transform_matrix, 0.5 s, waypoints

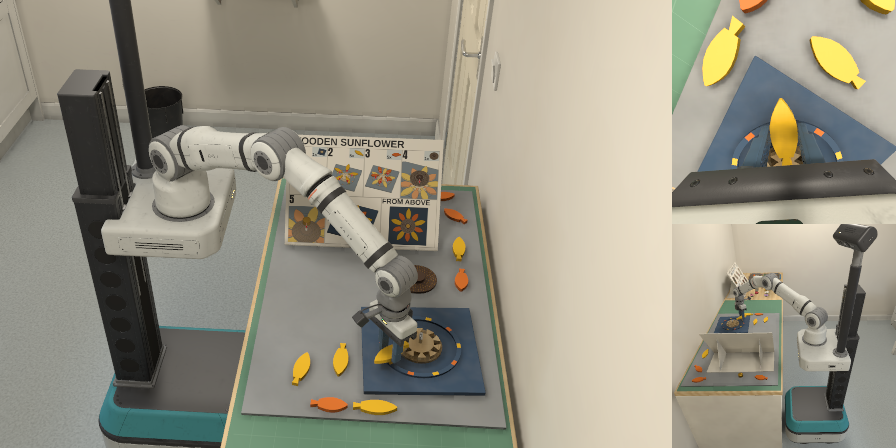R 619 -436 62, 0 0 -100, -64 77 0, 34. Base. Camera 549 -1638 1339, -4 79 -61, 100 6 1
matrix: -0.768 -0.641 -0.003 0.619 -0.641 0.768 -0.004 -0.436 0.004 -0.001 -1.000 0.062; gripper: 0.034
base: 0.000 0.000 0.000

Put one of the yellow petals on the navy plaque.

matrix: -0.774 -0.633 0.001 0.623 -0.633 0.774 0.000 -0.435 -0.001 0.000 -1.000 0.057; gripper: 0.026
